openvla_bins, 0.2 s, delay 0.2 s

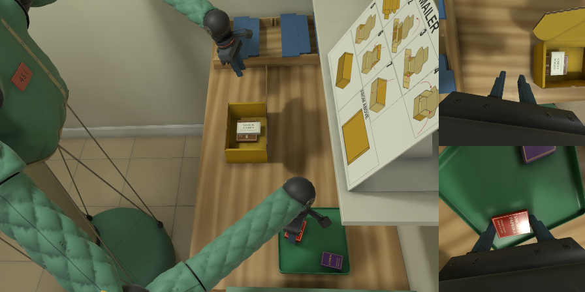R 232 250 1220, 12 60 79, -39 76 -52, 71. L 79 -279 1484, 42 63 65, -30 77 -56, 27. Base. Camera 1161, -12 -60 -79

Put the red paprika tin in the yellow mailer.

128 126 125 128 128 128 144 128 128 128 128 128 128 62 128 128 128
